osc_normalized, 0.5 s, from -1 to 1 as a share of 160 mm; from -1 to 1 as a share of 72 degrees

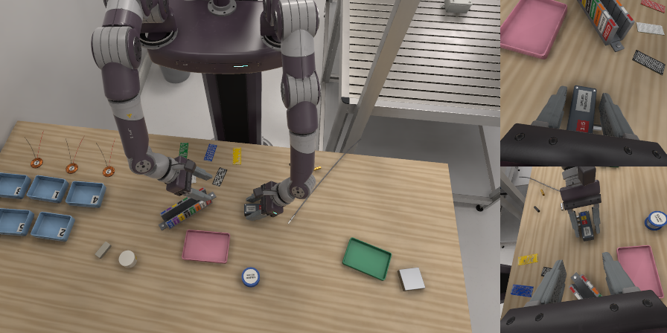R 471 -22 160, -3 64 -77, 100 5 0, 59. L 479 111 28, 4 -65 -76, -100 -5 0, 53. Camera 928 154 1130, -48 -4 -88, -5 100 -2

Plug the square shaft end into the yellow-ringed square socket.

[0.005, 0.088, -0.036, 0.010, 0.000, 0.000, -0.25, -0.001, 0.054, 0.074, 0.003, 0.004, 0.007, -0.12]
